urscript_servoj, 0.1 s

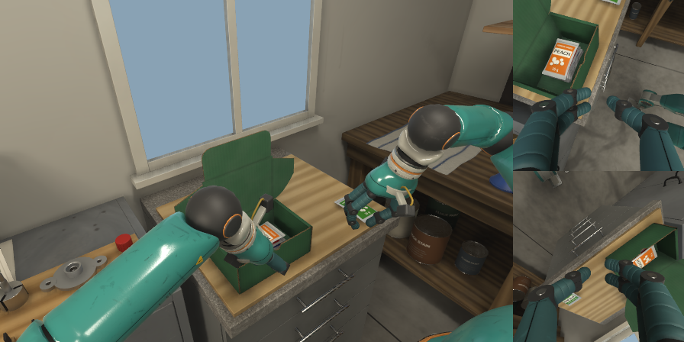R joints 115 62 -49 128 100 -99 31, 395 -84 1070, 30 15 -94, 40 88 26, 19, tips 0 -20 145, 12 16 146, -12 16 146. L joints 97 85 -46 129 -74 70 -86, 427 125 1044, 25 -47 -85, -92 -39 -6, 21, tips 0 20 145, 12 -18 146, -12 -18 146. Torso joints 411. Base. Camera 56 341 1504, 75 -41 -53, -49 -87 -3
servoj([2.0093, 1.0819, -0.8632, 2.2346, 1.7435, -1.7204, 0.5355]) # right
rq_move(217) # right
set_thumb([0.000, -0.020, 0.145]) # right
set_index([0.012, 0.016, 0.146]) # right
set_middle([-0.012, 0.016, 0.146]) # right
servoj([1.6965, 1.4846, -0.8103, 2.2504, -1.2922, 1.2163, -1.5081]) # left
rq_move(212) # left
set_thumb([0.000, 0.020, 0.145]) # left
set_index([0.012, -0.018, 0.146]) # left
set_middle([-0.012, -0.018, 0.146]) # left
set_torso([0.411])
set_base([0.000, 0.000, 0.0000])

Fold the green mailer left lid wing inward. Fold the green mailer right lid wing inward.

servoj([2.0102, 1.0768, -0.8667, 2.2282, 1.7411, -1.7220, 0.5335]) # right
rq_move(211) # right
set_index([0.012, 0.019, 0.146]) # right
set_middle([-0.012, 0.019, 0.147]) # right
servoj([1.6926, 1.4865, -0.8104, 2.2458, -1.2897, 1.2143, -1.5160]) # left
rq_move(210) # left
set_thumb([0.000, 0.020, 0.146]) # left
set_index([0.012, -0.019, 0.147]) # left
set_middle([-0.012, -0.019, 0.147]) # left
set_base([-0.004, -0.003, -0.0016])
